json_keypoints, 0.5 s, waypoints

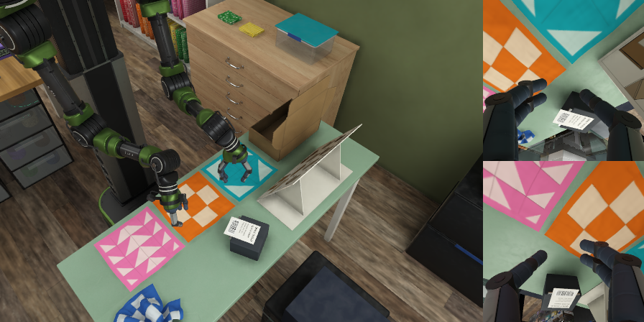R 595 -116 125, 7 15 -99, -68 73 6, 47, tips 0 -33 145, 12 32 146, -12 31 147. L 619 123 148, 14 -16 -98, 75 66 0, 47, tips 0 33 145, 12 -32 146, -12 -32 146. Base. Camera 1191 -434 1204, -45 46 -77, 70 71 2
{"right": {"points": [586.6, -134.7, 243.4, 618.1, -140.6, 123.0, 572.5, -91.7, 127.3], "thumb": [0.0, -32.6, 145.4], "index": [11.5, 31.6, 146.5], "middle": [-11.5, 31.4, 146.7]}, "left": {"points": [602.3, 141.7, 265.0, 644.0, 145.3, 147.6, 593.4, 100.7, 147.6], "thumb": [0.0, 32.7, 145.4], "index": [11.5, -31.9, 146.3], "middle": [-11.5, -31.9, 146.3]}, "base": [0.0, 0.0, 0.000]}

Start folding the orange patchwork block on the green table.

{"right": {"points": [604.5, -113.9, 232.7, 637.2, -116.1, 112.6, 575.9, -90.5, 113.8], "thumb": [0.0, -32.3, 145.4], "index": [11.5, 31.2, 146.5], "middle": [-11.5, 30.3, 146.7]}, "left": {"points": [612.0, 116.9, 242.7, 650.3, 117.6, 124.0, 586.4, 94.7, 122.6], "index": [11.5, -32.0, 146.3], "middle": [-11.5, -32.0, 146.3]}}
